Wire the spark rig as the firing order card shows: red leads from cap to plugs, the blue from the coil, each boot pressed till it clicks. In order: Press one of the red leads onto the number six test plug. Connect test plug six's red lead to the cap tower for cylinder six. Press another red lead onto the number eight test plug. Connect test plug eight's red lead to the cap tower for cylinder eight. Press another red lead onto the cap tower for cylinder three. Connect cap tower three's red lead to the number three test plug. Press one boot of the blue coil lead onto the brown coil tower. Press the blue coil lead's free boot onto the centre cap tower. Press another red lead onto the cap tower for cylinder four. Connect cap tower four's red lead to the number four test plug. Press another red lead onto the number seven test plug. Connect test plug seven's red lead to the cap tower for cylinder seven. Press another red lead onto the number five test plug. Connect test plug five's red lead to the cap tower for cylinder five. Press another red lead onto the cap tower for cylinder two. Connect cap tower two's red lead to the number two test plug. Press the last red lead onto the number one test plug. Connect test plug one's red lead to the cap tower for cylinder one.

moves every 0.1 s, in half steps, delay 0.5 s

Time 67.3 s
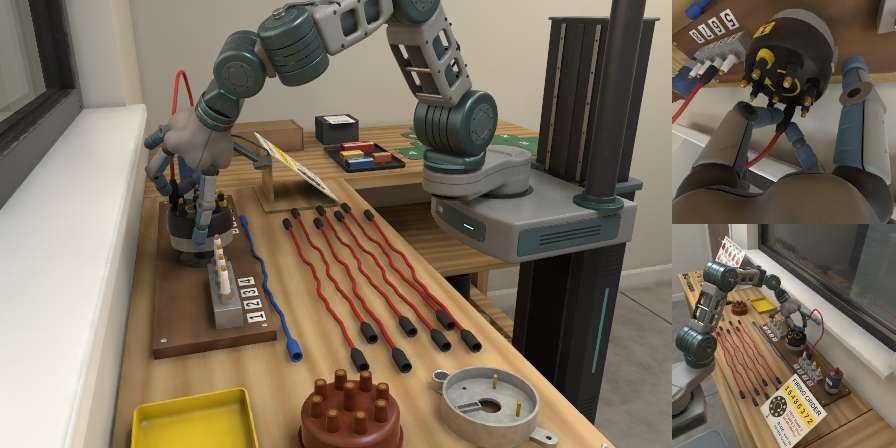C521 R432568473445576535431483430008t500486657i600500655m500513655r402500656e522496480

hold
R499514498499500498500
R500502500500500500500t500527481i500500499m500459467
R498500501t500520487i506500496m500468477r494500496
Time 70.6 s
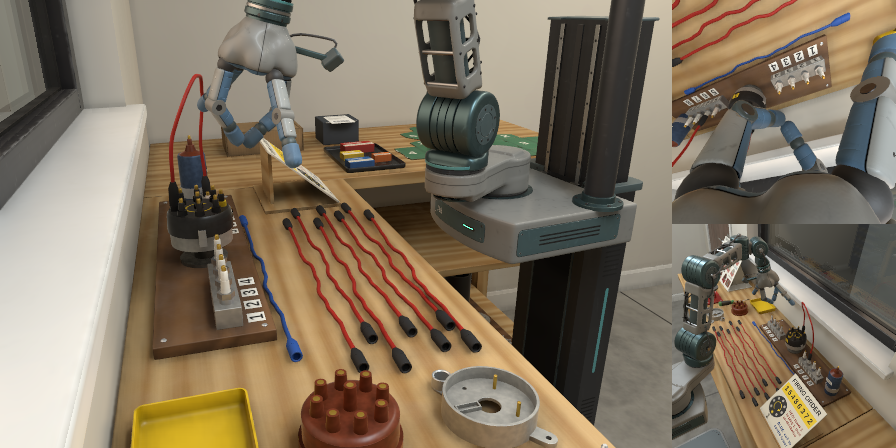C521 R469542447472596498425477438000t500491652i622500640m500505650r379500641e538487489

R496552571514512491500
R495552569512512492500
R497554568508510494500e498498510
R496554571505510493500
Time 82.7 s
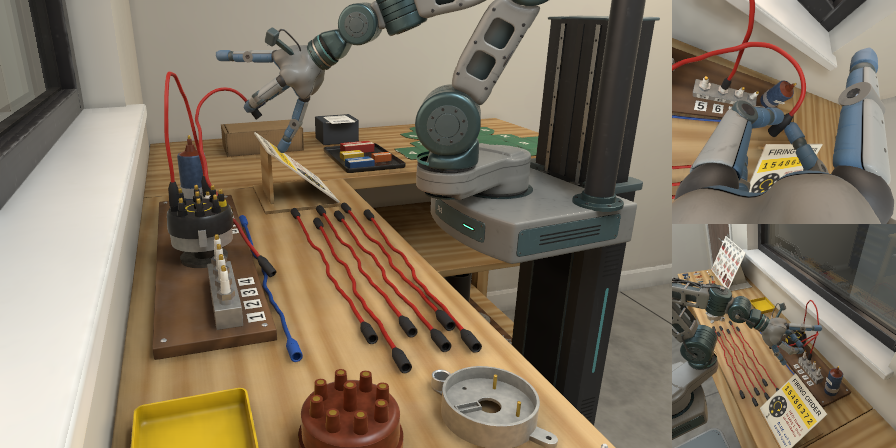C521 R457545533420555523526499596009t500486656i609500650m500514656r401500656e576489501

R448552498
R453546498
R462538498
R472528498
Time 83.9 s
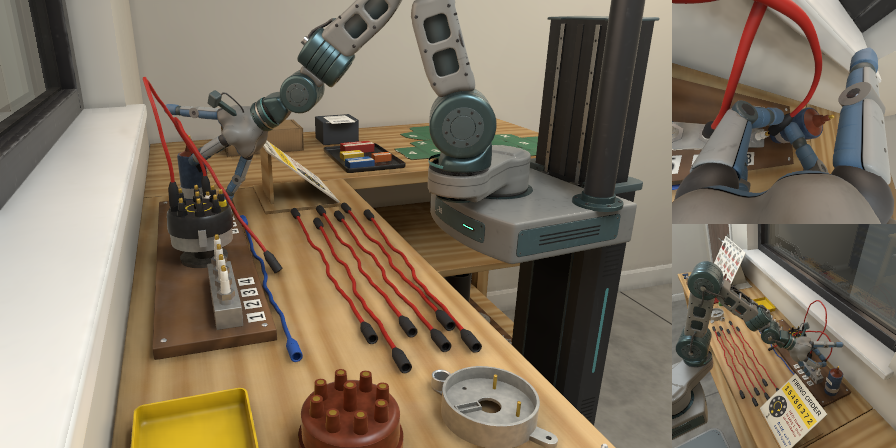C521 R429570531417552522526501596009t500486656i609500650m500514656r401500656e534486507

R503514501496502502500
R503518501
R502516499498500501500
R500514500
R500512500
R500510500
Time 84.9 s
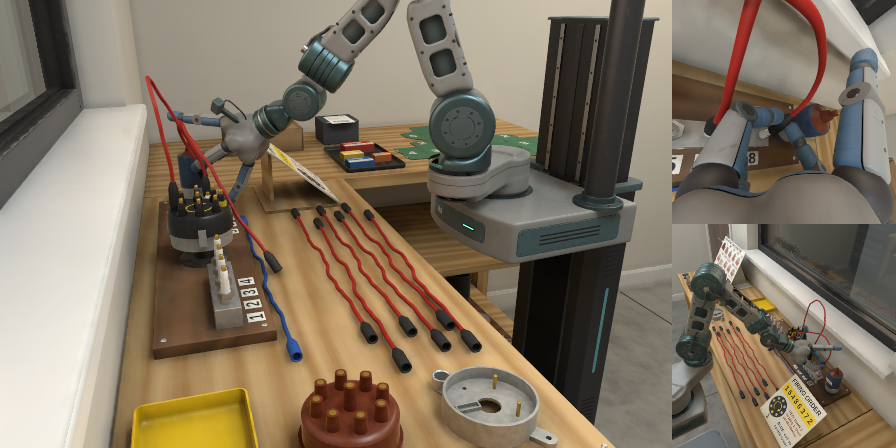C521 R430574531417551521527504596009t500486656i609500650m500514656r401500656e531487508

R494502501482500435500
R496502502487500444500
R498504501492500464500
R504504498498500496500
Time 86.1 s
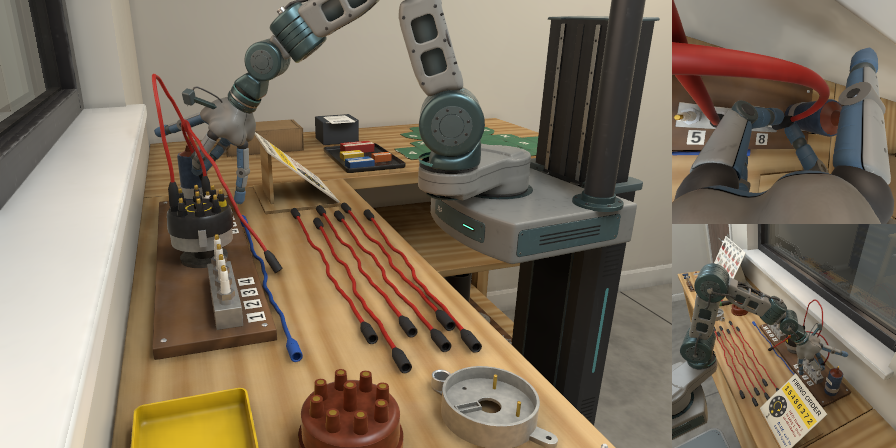C521 R430575531437576516528503596009t500487656i609500650m500515656r401500656e530486510

hold
hold
hold
R500506500501492493500r498500499
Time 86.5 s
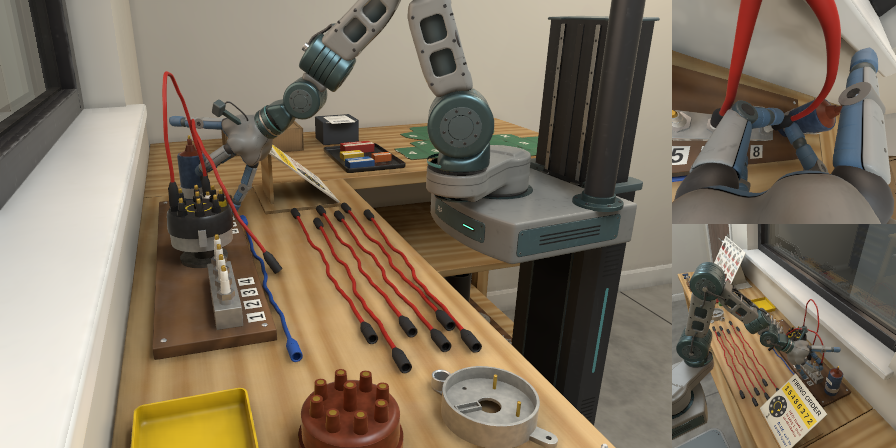C521 R432576530419555520527504596009t500487656i609500650m500515656r401500656e532487508

R499504503501482484500t500507497i504500497m500487493r493500496
R497502504500476478500t500499500i506500496m500497498r487500492
R497500504500472476500t500494502i512500490m500505501r480500486
R497498504500470476500t500494501m500506501r483500487
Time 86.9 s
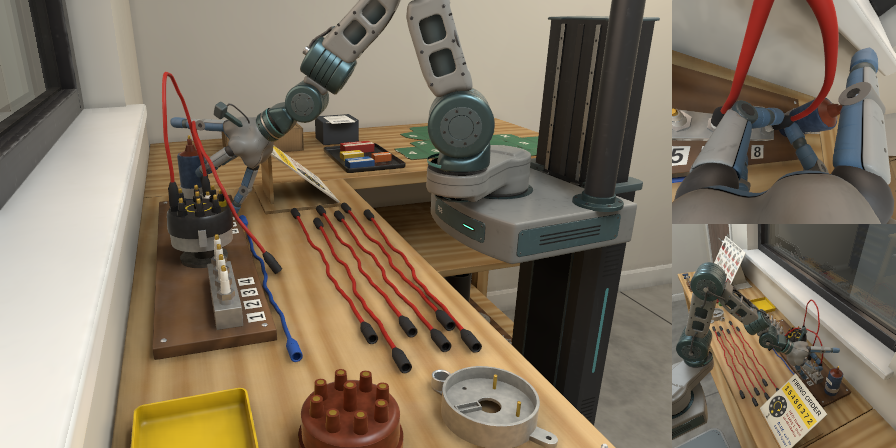C521 R432576530418554520527504596009t500487656i609500650m500515656r401500656e532487508

R495494504500470478500t500495501i509500492m500506501r487500490
R497492504499472480500m500503501
R499496503500478482500t500499500m500501500
R499498503499486489500t500501500
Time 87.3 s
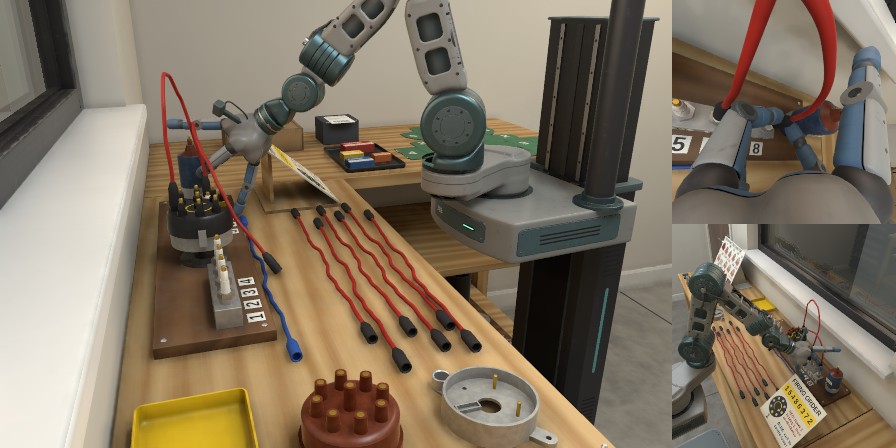C521 R432576531422561513517501599010t500485656i612500648m500515656r395500652e533486511

Rt500501500m500499500
hold
hold
Rt500505500m500495500
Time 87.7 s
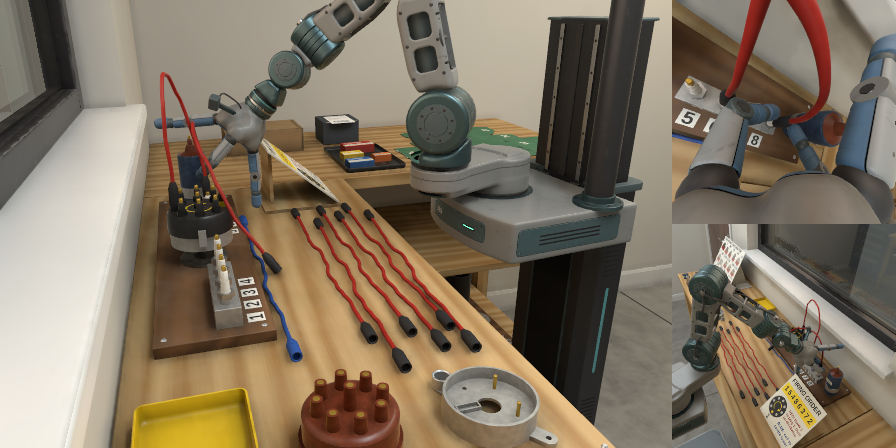C521 R432576531432573498496500600023t500479658i623500639m500521657r377500639e531485517

hold
Rt500505500m500495500
Rt500503500m500495500
Rt500506497m500491496
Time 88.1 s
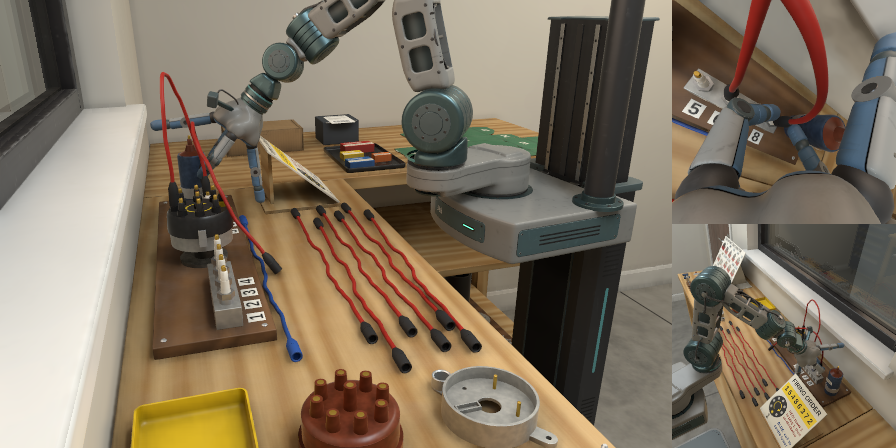C521 R432576531436577493490500599022t500480657i624500638m500520657r376500638e530485519

Rt500517489i497500503m500474483r503500503
Rt500527481i494500505m500461469r506500506
Rt500529479i493500506m500459464r507500506
Ri493500505m500459464r508500506
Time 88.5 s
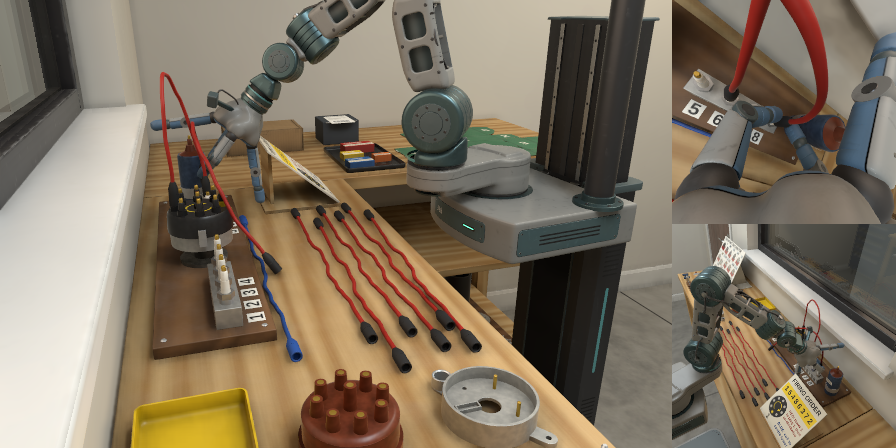C521 R432576531436577493490500599013t500484658i624500638m500516658r376500638e530485519

R500504500t500528481i493500505r507500505
R500510500i493500505r507500505
R500516500i493500505r507500505
R500522500i493500505r507500505
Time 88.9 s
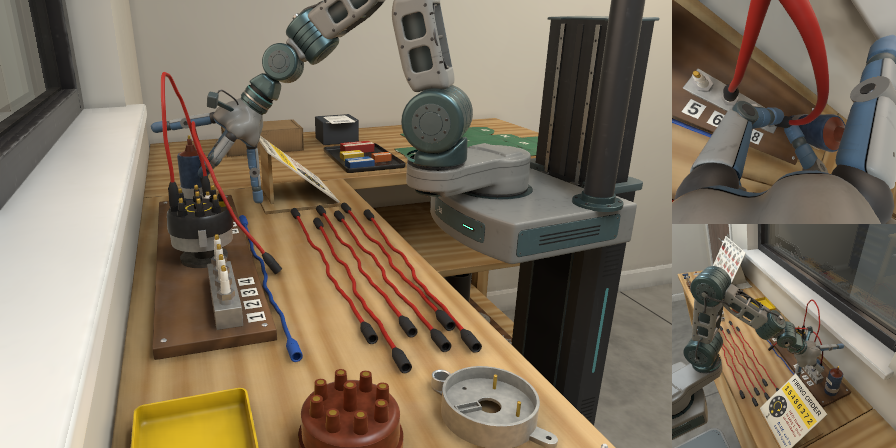C521 R432576531436577493490500600009t500487656i620500642m500514657r380500642e530485519

R502526499i493500504r507500504
R502528499i493500504m500459465
R500528500
R500524500t500528481i495500503r504500502
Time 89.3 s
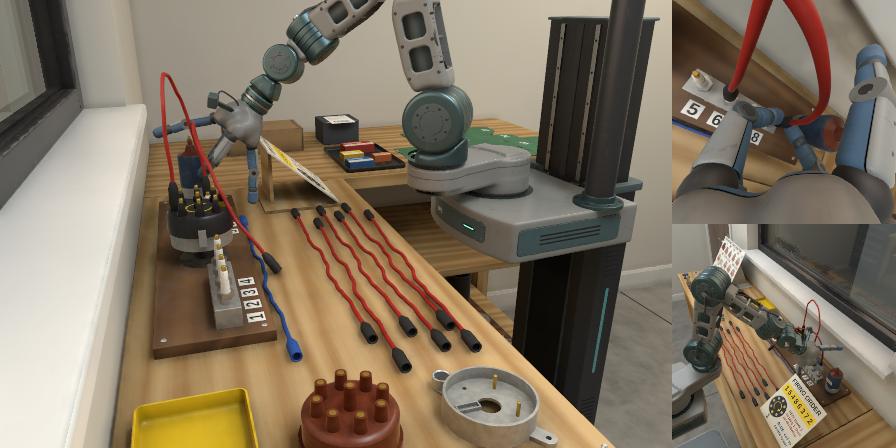C521 R432576531435576493490500599008t500487656i612500648m500514657r389500648e529485519

Ri496500502r505500502
hold
Rr504500502
hold
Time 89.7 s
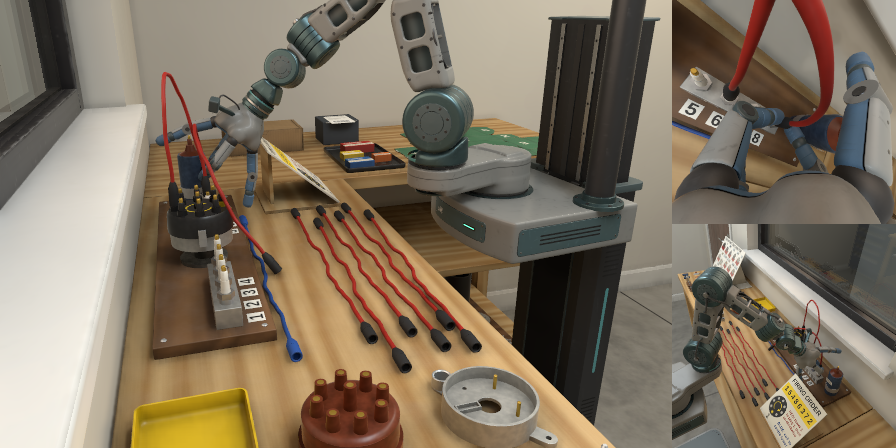C521 R432578531435576493490500599008t500487656i604500653m500514656r396500653e528486520

R500522500i498500500
R500512500501500497500
R500502500500500500500t500522486i499500500m500467476
R500502500t500508496i501500500m500488493
Rt500499500m500501500
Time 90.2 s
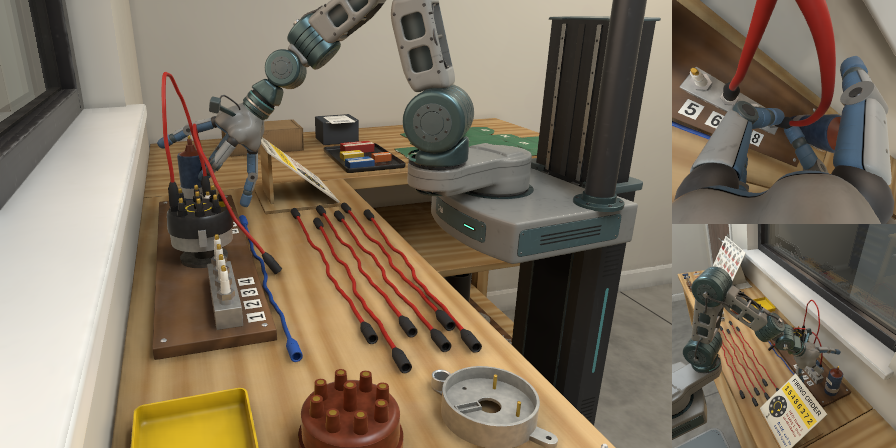C521 R432578531434575493490500599008t500487656i599500655m500514656r402500655e528486520

Rt500497500i501500500m500503500
hold
hold
hold
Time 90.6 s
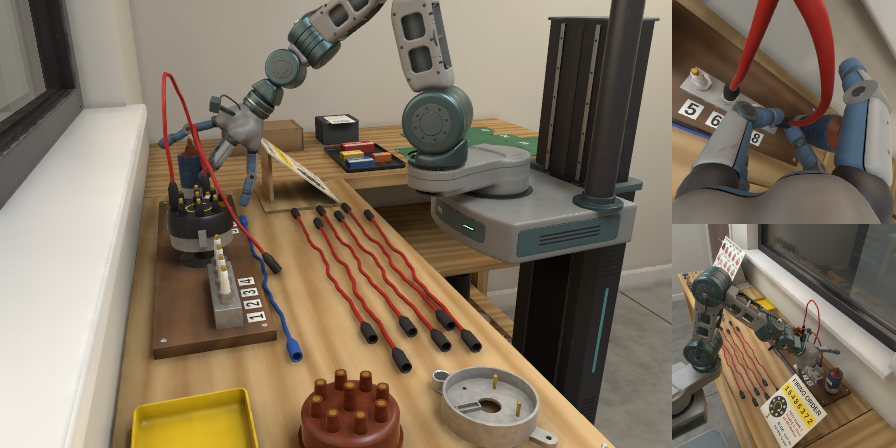C521 R432578531434575493490500599009t500487656i597500656m500514657r403500656e529486520

hold
R503486501501500493500
R507472501501500484500
R519460502502498477500
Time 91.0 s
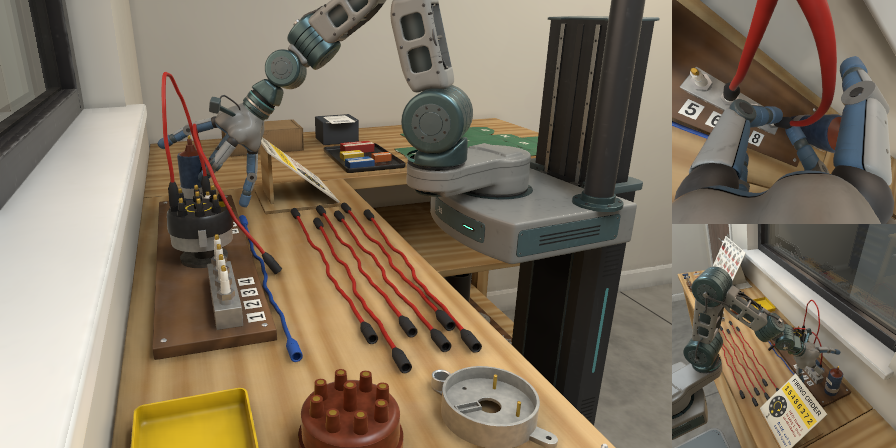C521 R432578531434575493490500599015t500484656i598500655m500518657r403500656e529486520

R531456505502498472500t500499500i506500497r493500497
R545452507502498468500t500498501i515500491m500501500r485500491
R557448508503498465500t500497501i515500491m500502500r481500488
R569444509504496463500i514500490r483500488
R576440510504496463500t500496501i512500491m500504501r488500491
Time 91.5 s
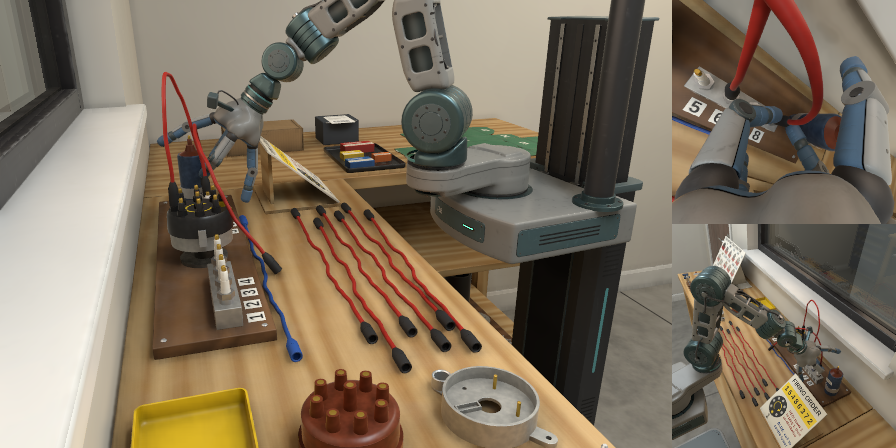C521 R433575531439579494490500599015t500484656i598500655m500518657r403500656e530485519

R581436512504500467500i510500492r492500494
R584432513505502473500r495500496
R583432511504504480500t500499500
R577438508
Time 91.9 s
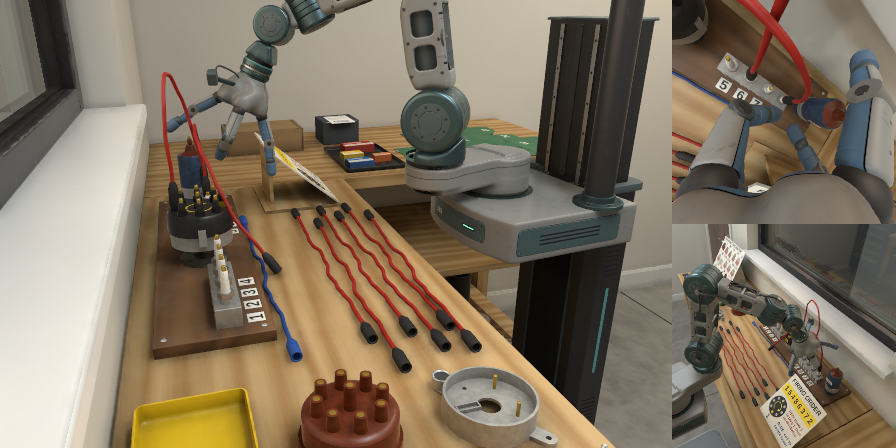C521 R440567532455589494488501599017t500482656i608500651m500518657r393500651e535484518

R567452492i501500499e543502475
R559470470498496496500
R545502432496484497500
R532532405493470499500
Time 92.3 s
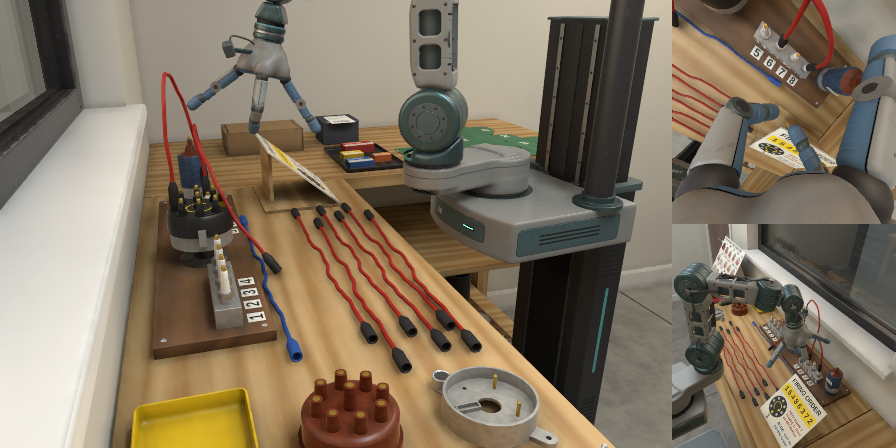C521 R460552534479598497488500599025t500478657i623500640m500522658r377500639e542483516

R528544391493456499500
R527544394493446499500
R523540405496442500500
R520536417496440502500
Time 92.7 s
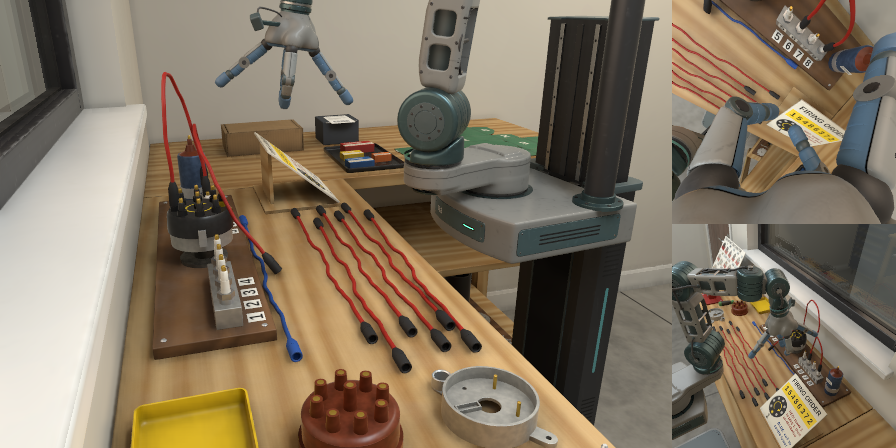C521 R475542532483599498488500599025t500478657i624500638m500522658r376500639e552484511

R519532424496440502500
R518528431497442504500
R515526438495442504500
R514526442496440506500
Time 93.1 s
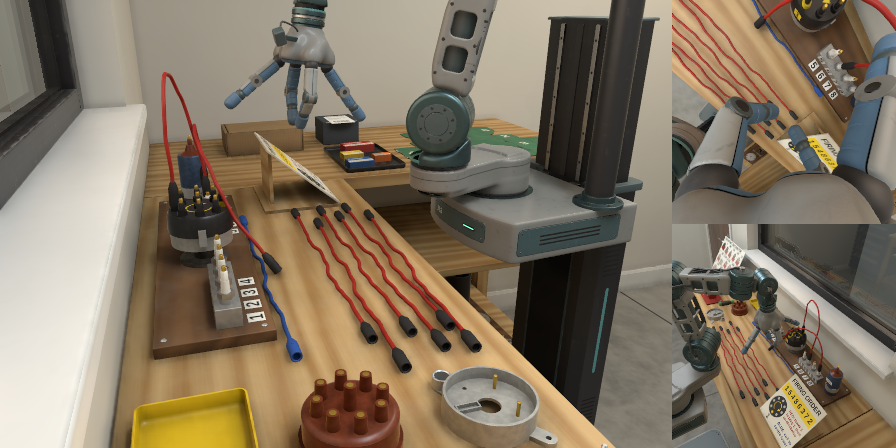C521 R481549511485598489459504591026t500478657i624500638m500522658r376500639e560485507

R513524447498440505500
R513522447499442507500
R512520450497442508500
R512518455498442510500
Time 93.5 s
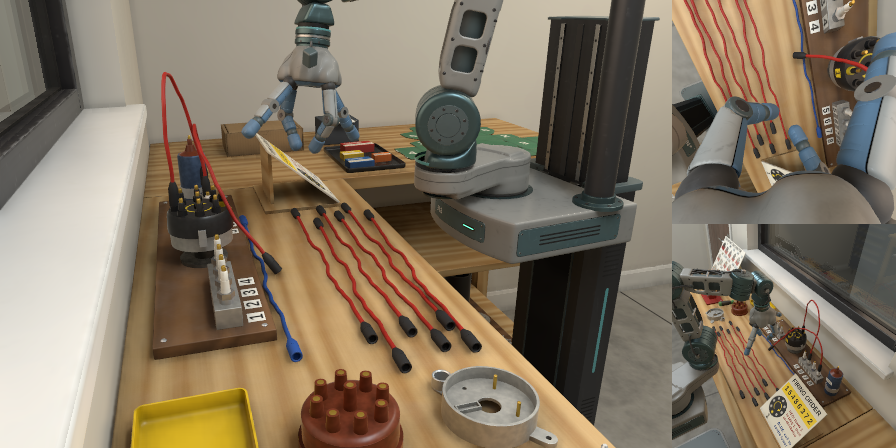C521 R485556494490598483424504565026t500478657i624500638m500522658r376500638e561485508

R511518457498442510500
R512518456498442510500
R511516457498444510500
R510516460499444512500
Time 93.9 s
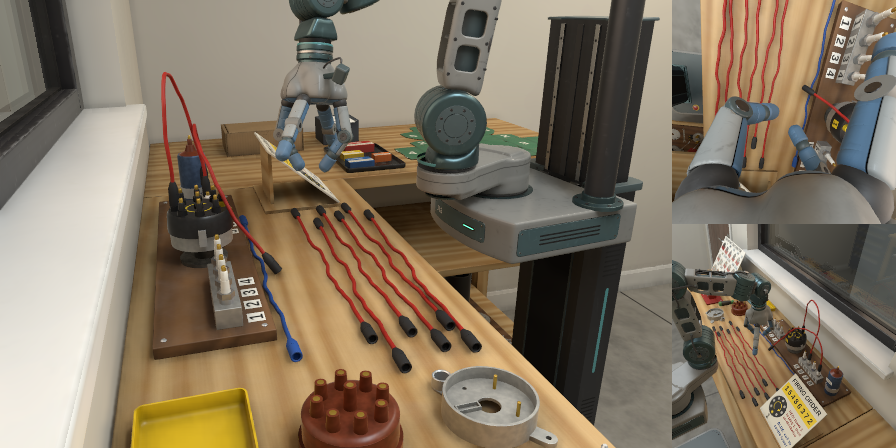C521 R488562482495597478404501526026t500478657i624500638m500522658r376500638e559484508

R509516463499442512500
R510516464499442512500
R507514463498442514500
R510514464498442514500
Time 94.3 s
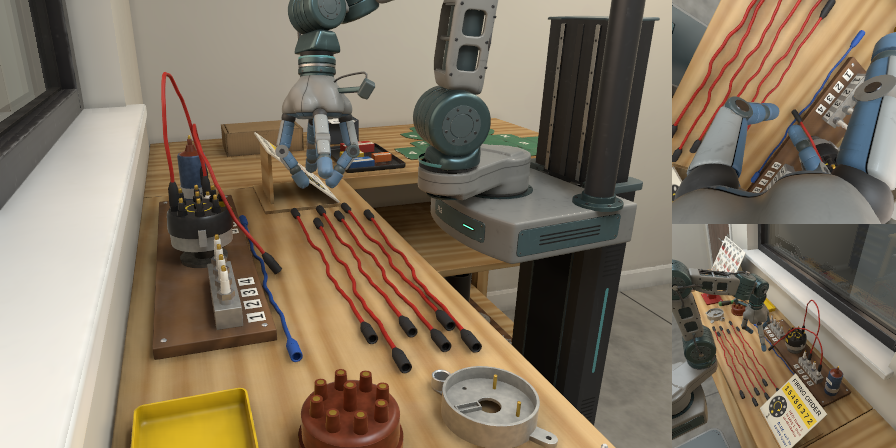C521 R491565472498597476402494483026t500478657i624500638m500522658r376500638e556484509

R510514466498444514500
R509516467498444514500
R508520470498442514500e488500488
R507522472498442514500e487500486
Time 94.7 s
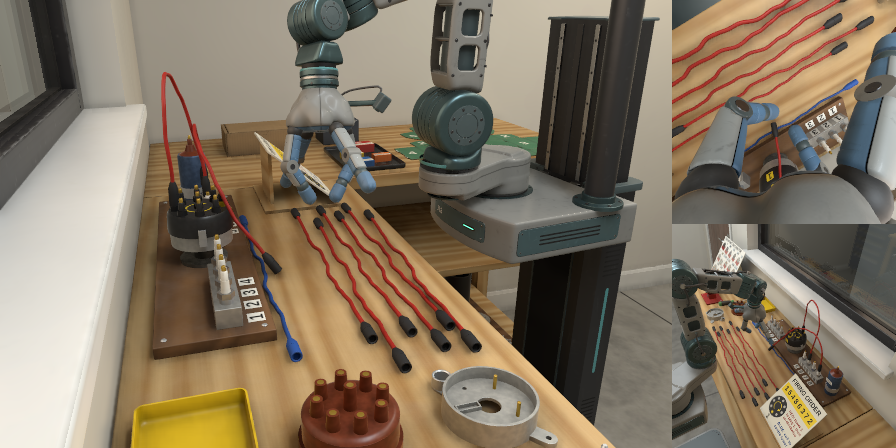C521 R493569464501597475418486444026t500478657i624500638m500522658r376500638e553483508

R507526477497444517500
R505530482497444517500
R503532488497444517500
R502532490498444519500
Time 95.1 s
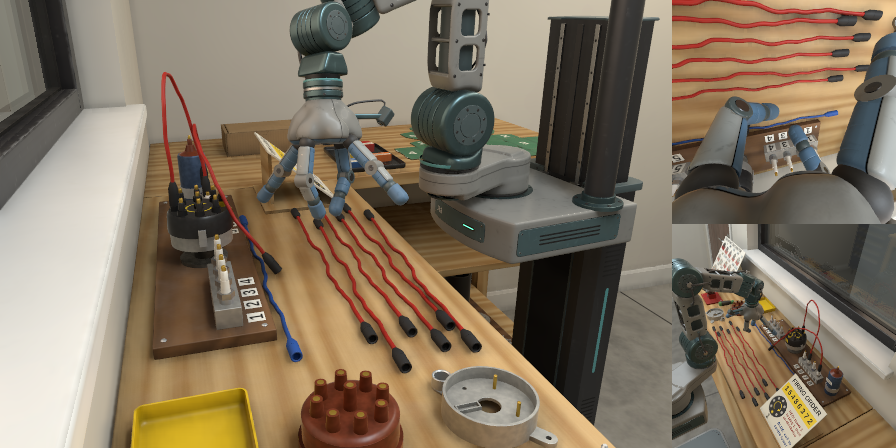C521 R495572456501597474451478416026t500478657i624500638m500522658r376500638e550483507

R502532495498444519500
R503530496500448518500
R500524500501456515500
R500516500500466513500
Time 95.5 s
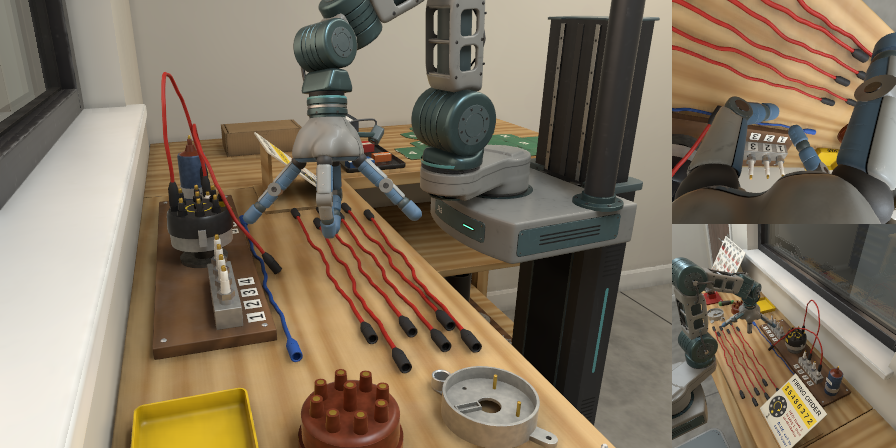C521 R496578451501596474493474404026t500478657i624500638m500522658r376500638e547483505

R500508500500480509500
hold
R500500500
hold
